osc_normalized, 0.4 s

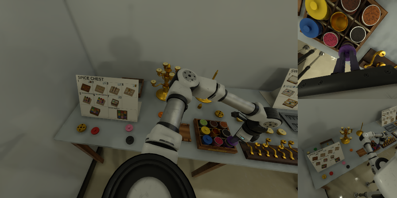R 484 -466 101, 0 1 -100, 61 -79 -1, 14. Base. Head 0 48. Camera 249 0 697, 67 0 -74, 0 -100 0

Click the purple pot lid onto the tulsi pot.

[-0.003, 0.005, -0.121, 0.000, 0.000, 0.000, 1.00, 0.000, 0.000, 0.000, 0.000, 0.000]
